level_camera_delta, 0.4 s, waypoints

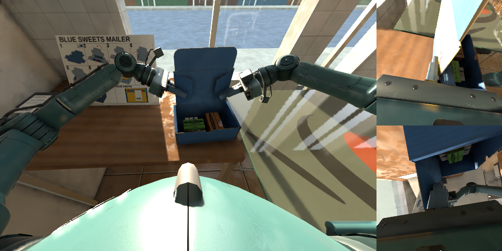R 132 287 407, -86 51 2, -1 1 -100, 0. L -19 281 413, 87 50 1, 1 0 -100, 7. Base. Head 0 49. Camera 414, 0 75 66, 100 0 0

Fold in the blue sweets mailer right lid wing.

R501501501500500500500 L502500498499501501518 B500500500
